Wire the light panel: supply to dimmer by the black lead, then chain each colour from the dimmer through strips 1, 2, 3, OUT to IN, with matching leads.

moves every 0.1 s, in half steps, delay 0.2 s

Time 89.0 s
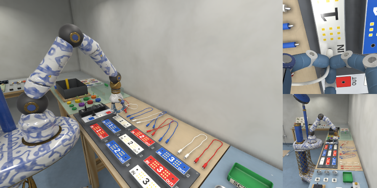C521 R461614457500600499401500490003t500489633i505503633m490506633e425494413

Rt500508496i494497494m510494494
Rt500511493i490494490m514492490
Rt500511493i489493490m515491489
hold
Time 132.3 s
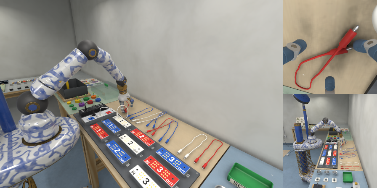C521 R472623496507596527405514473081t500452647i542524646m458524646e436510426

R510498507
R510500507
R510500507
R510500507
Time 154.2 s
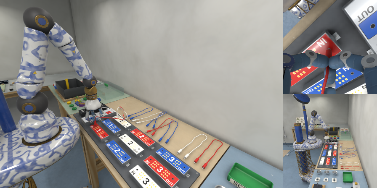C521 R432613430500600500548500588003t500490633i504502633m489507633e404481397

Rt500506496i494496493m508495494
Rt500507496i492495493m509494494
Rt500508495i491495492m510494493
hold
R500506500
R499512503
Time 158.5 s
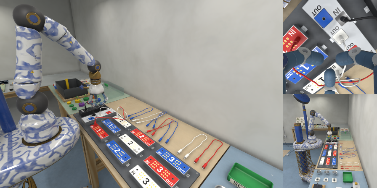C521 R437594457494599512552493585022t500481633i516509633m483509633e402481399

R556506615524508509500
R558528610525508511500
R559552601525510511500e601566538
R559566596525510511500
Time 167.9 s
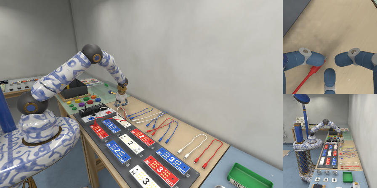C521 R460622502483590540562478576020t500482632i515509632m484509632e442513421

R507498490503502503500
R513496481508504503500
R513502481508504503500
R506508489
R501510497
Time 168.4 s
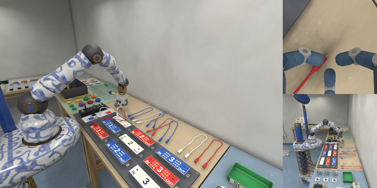C521 R461621500483589543563476574021t500481632i516509632m484509632e444513417

hold
hold
hold
R501500497496494500500
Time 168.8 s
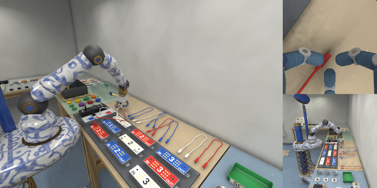C521 R462623499483588544564476573021t500481632i516509632m484509632e445514417

R504500494492490497500
R502510495
R499518498497498499500
hold
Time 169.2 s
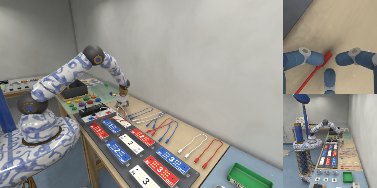C521 R462623498482590540560478577021t500481632i516509632m484509632e445514418

R500504500
hold
hold
hold
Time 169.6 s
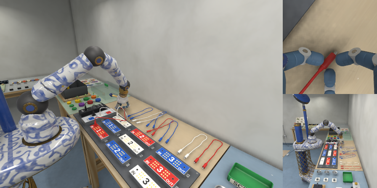C521 R462625498482590539560479577021t500481632i516509632m484509632e445515419

R500500500500498500500
R502504499500496500500
R504508500500496500500
R503510501
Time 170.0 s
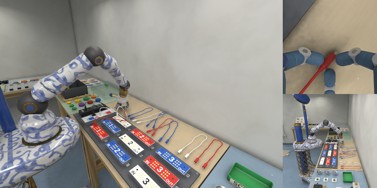C521 R462625498481590539559479578021t500481632i516509632m484509632e446516419

R500510500
R500508500
R500506500
R500506500
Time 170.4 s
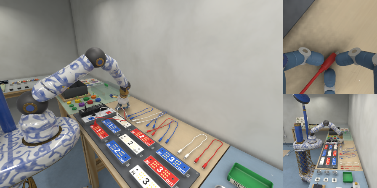C521 R462627498481590539558479579021t500481632i516509632m484509632e446517420

R500506500
hold
hold
hold
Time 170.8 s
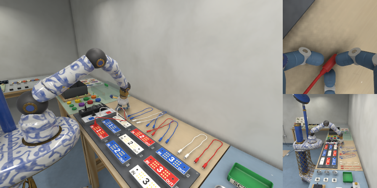C521 R462629498481590539558479578021t500481632i516509632m484509632e447518420

hold
Rt500505500i499499500m504498500
Ri500500501
Rt500505500m504498500
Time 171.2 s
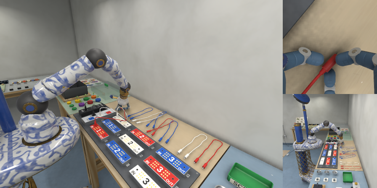C521 R462629498481590539558479578020t500482633i516509632m485509632e447518420

Rt500504500m502499500
Rt500501499i497498498m503498498
Rt500503497i493496496m506496496
Rt500505495i490494493m509494493
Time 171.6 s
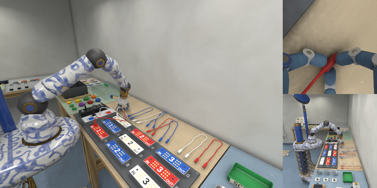C521 R462629498481590539558479578015t500487633i516509633m487508633e447518420

Ri492496495m508495494
Ri495497498
Ri498499501
Rm507494495
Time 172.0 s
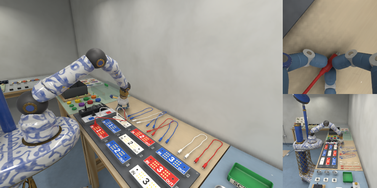C521 R462629498481590539558478578010t500487631i510506628m489507632e447518420

Rm507494494
hold
hold
R499492498i499500502m506494495
R499482498t500504497i500500502m505494495
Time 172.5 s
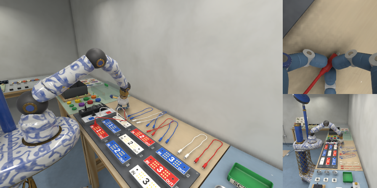C521 R462628498481590539558478578010t500487631i511506629m489507632e447518420

R500474500
R500470500t500502499i503501503m503495497
R500470500500498500500i503501502
R500470500m502496497
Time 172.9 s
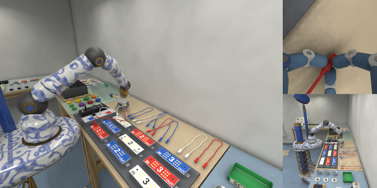C521 R462624498481590539558479578011t500487631i512507631m489507632e445515419

R498482501i500501500
R498492501
Rt500502498i500501500m502497498
Rt500501499i501500500m501498499
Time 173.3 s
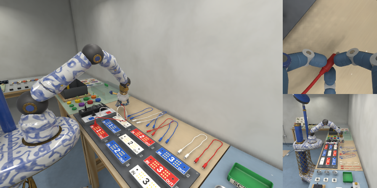C521 R462620498481590539558478579013t500486632i513508632m488507631e444513418

R500496500498502501500t500502499m502497499
R492476501486506502500t500502499m501498499
R483452506470510502500i499499499
R469422510452514502500i498499499m502498499
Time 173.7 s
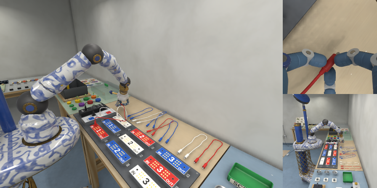C521 R462619498481591538559480579014t500486632i514508632m488507632e442512419

R460402505438520499500m502497498
R445398481428524495500i498499499m503497498
R436408454423528491500t500503498m504496497
R438436425420528488500i498499498
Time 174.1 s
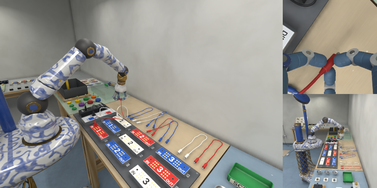C521 R454600497484599500570511571013t500486632i513507631m488507632e426506432

R450468404421528485500t500504497i497498498m504496496
R466506390421526481500
R477536394427522480500t500505498m505495497
R486570436450514485500i499499500
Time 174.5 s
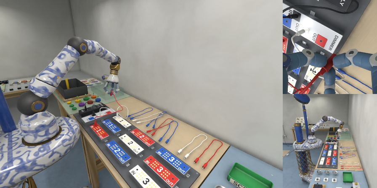C521 R444591480488590458583532546011t500486631i511506630m488507631e416507440

R495592480475506494500
R501584502t500504498i501500501m504495497
R501558502t500503498i501501502
R499528498t500504497i501501501m504495496
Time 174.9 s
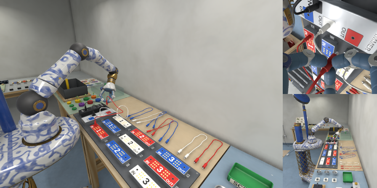C521 R442608470490575435589536528010t500487632i511506630m488507632e417517449

Rt500503498i501501501m503495497
hold
hold
Rm503496497
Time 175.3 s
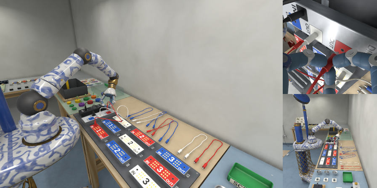C521 R442611469491575435589536528011t500487632i512507631m488507632e417519450

hold
R501504497501498497500
R503512497500496491500
R505516496502494490500
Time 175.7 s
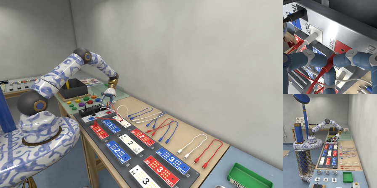C521 R442611469491575435589536529011t500487632i512507631m488507632e417519450

R503512497
R504508494
R504508494
R504508494
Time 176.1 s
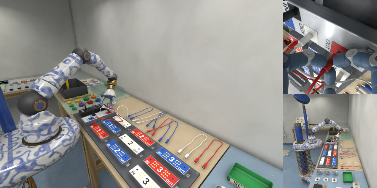C521 R443614469496576435590531532012t500487632i512507631m488507632e416519450

R504506494
R502506495502500499500
R501506497t500504498m504495497
R499508498504502500500t500504497i499500500m505495496
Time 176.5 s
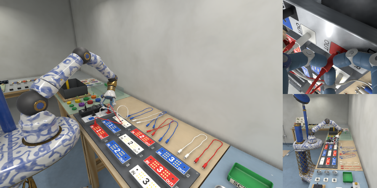C521 R444615468496577436590531532012t500487632i512507631m488507632e416518450

R500508500508502499500t500505497i498499500
R499508498508500499500i499499500
hold
Rt500504498i500500501
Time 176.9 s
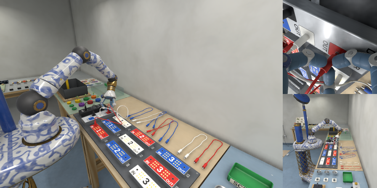C521 R444616468497579439590529533011t500487631i511506630m488506632e416516449

hold
hold
R499504503500500500500t500506496i498498499m508494494
R499504507t500507496m509494494
R499506512503500501500
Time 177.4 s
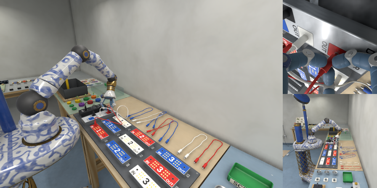C521 R444616468497580440590528533011t500487631i511506630m487506632e416516448

R499506512
R498506505t500506497i496499497m508495495
R498506501
R499508498
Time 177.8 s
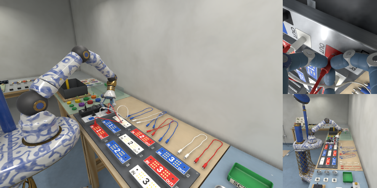C521 R444617470497581441590528534008t500487631i509504629m488506631e416517449

Ri500499500m508494495
R499508498
hold
hold
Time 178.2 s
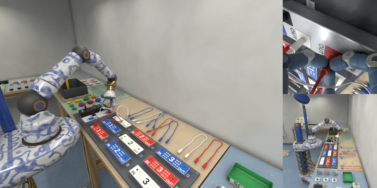C521 R444617470497581441590528534007t500487631i507504628m488506631e416517449

R500504500t500503499m504497498
R500500500504500500500t500501500m501500500
R499490498524502500500t500499500i501501500m499500500
R500478496546502499500t500498500i502502500m499500500
R500472491560502497500t500498499i503502500m498500499
